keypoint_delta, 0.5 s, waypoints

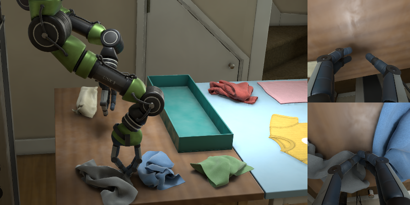R -55 764 1264, 1 100 0, 100 -1 10, 0, tips 0 -6 146, 12 5 147, -12 6 147. L -139 695 1552, 0 100 0, -17 0 -99, 32, tips 0 25 145, 12 -24 146, -12 -24 146. Base. Camera 788, 1 39 92, 100 -4 0

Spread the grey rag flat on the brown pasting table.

R497476500501500500510499500t500516492i500488495m500487494 L499500500500501495502501503t500500500i500500500m500500500 B500500500
